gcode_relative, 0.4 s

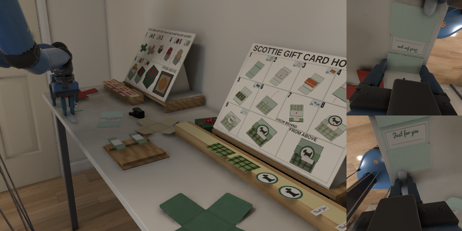R 420 103 14, -1 -2 -100, 96 -27 0, 19. L 480 240 16, 0 0 -100, -96 27 0, 85. Base. Camera -162 -1059 452, 67 65 -35, 70 -72 -1

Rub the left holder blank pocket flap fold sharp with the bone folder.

T1 G91 G1 X30.8 Y-8.4 Z-0.1 A0.0 B0.0 C0.0 S9.0
T2 G91 G1 X0.0 Y0.0 Z0.0 A0.0 B0.0 C0.0 S81.4
